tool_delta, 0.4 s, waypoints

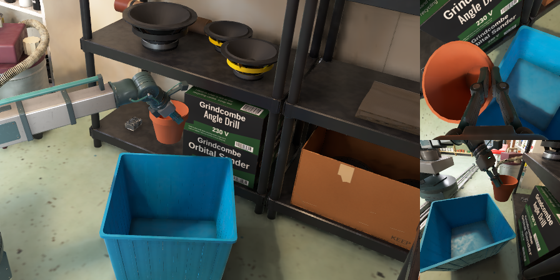R -58 892 1384, 44 78 46, 51 21 -84, 4. Base. Camera 1264, 3 58 82, 100 -6 0

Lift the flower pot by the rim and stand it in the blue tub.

R501499498501500501496 B502402499
